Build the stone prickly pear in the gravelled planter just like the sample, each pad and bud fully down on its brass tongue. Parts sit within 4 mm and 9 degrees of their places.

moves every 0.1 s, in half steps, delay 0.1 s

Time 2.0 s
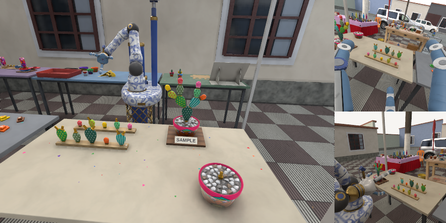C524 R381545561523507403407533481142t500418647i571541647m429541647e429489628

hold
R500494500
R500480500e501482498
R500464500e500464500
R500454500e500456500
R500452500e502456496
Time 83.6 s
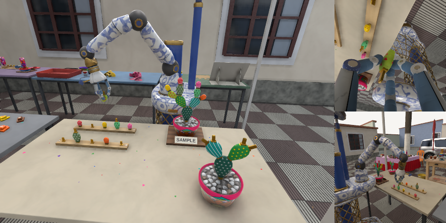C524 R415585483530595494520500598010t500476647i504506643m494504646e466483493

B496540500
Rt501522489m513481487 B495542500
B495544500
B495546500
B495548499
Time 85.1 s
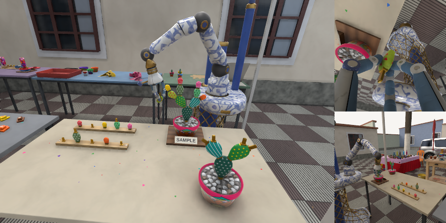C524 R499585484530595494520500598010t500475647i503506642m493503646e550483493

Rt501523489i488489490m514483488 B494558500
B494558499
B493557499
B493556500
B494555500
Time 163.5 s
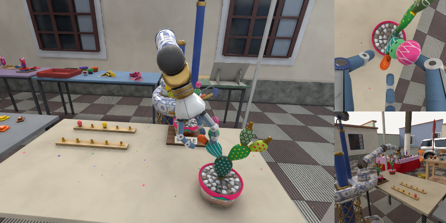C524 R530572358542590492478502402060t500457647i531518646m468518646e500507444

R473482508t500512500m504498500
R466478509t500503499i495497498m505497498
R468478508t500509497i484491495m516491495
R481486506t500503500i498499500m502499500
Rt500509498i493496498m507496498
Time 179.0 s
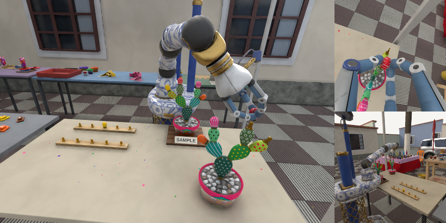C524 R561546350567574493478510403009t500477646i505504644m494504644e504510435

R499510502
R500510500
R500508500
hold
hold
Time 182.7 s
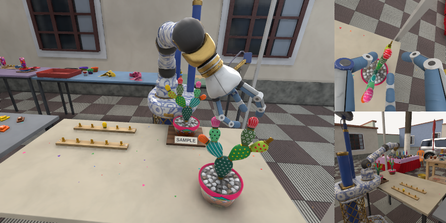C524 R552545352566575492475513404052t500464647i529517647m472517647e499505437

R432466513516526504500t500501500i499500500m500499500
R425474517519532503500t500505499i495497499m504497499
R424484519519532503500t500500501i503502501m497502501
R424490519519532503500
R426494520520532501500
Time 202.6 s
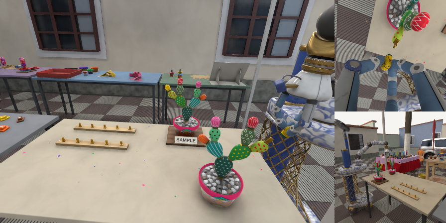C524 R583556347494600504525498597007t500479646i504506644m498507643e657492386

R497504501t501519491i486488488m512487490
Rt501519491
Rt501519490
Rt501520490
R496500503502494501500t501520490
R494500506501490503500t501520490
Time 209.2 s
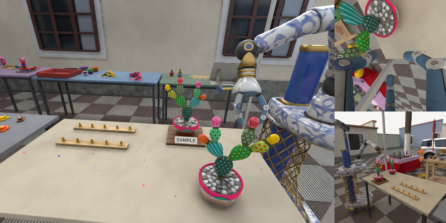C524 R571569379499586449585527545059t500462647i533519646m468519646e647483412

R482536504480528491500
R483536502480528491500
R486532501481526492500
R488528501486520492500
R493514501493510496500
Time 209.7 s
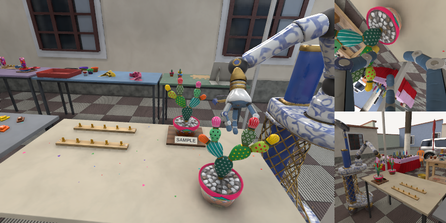C524 R567578380492576436595525517059t500462647i533519646m468519646e641487415

R497504501
hold
hold
hold
hold
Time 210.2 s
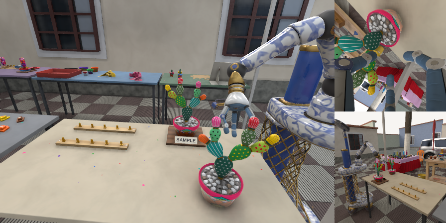C524 R566579380491575435596524514059t500462647i533519646m468519646e641488415

hold
hold
hold
hold
hold
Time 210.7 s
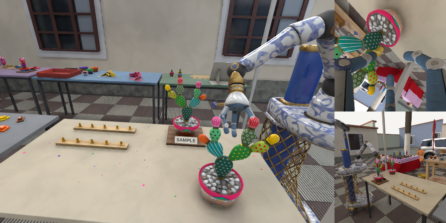C524 R566579380491575435596524514059t500462647i533519646m468519646e641488415

done
